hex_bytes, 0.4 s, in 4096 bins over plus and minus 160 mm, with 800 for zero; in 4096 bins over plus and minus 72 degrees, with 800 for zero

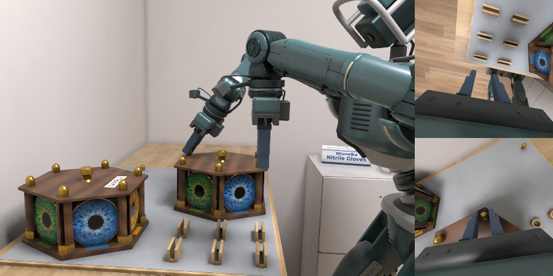R -49 222 1137, -52 83 20, 36 0 93, 23. L 108 167 754, 0 100 0, 9 0 100, 36. Base. Camera 373, 0 17 99, 100 -1 0

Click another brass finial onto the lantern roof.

86D80074D7FE7AE7FECAC800800800800800800AD0800800800
